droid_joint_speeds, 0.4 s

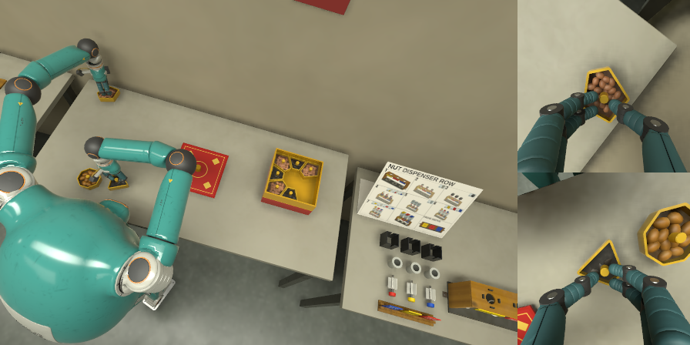R joints 118 11 -84 98 96 -77 18, 290 153 52, -1 0 -100, -5 100 0, 13, tips 0 -15 146, 12 15 147, -12 15 147. L joints 102 67 -100 48 -67 77 42, 605 471 52, 0 1 -100, 73 68 1, 14, tips 0 16 146, 12 -16 146, -12 -15 147. Torso joints 440. Base. Camera 56 -440 1208, 44 10 -89, 48 -87 14

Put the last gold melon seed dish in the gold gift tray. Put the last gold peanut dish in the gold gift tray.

[-0.02, -0.01, -0.03, 0.00, -0.03, 0.02, 0.00, 1.00, 0.000, 0.026, -0.012, 0.000, -0.019, -0.009, 0.000, -0.019, -0.007, -0.03, -0.01, 0.00, -0.01, 0.00, -0.03, 0.00, 1.00, 0.000, -0.023, -0.010, 0.000, 0.014, -0.007, 0.000, 0.016, -0.007, 0.000, 0.000, 0.000, 0.000]
